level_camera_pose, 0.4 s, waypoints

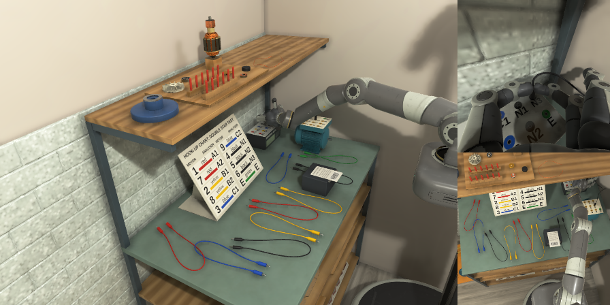R 153 791 1784, -37 28 89, 92 1 38, 0, tips 0 -13 159, 30 102 174, 0 9 162, -30 98 175. Base. Camera 910, -3 49 87, 100 6 0
R538698696463528589592501538000t500500500i500500500m500500500r500500500 B500500500

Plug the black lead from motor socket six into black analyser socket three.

R538697696463528589592501538024t500489500i500523483m500513497r500524484
